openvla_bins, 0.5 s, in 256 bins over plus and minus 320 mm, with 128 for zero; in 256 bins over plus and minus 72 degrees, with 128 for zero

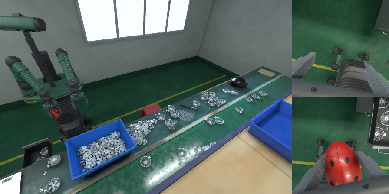R -883 166 1284, -3 77 64, -67 46 -58, 74. L -643 88 1300, -4 76 65, -85 32 -42, 110. Base. Camera 1432, 4 -77 -64

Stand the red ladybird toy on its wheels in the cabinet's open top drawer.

126 131 128 128 122 123 159 128 128 128 128 128 128 255 128 128 128
